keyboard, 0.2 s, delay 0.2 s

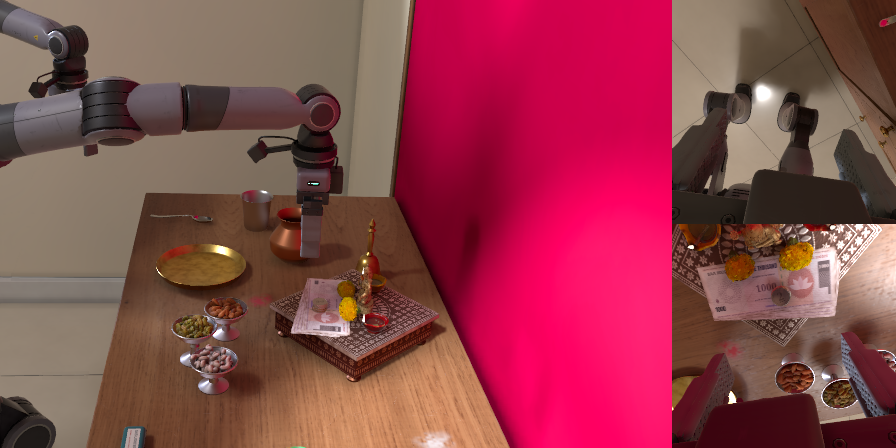R -2 561 1158, 1 100 0, 3 0 -100, 94. L -501 594 1593, 0 100 0, 79 0 -62, 94. Camera 756, 3 42 91, 100 -7 0

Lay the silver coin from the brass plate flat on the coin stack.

-
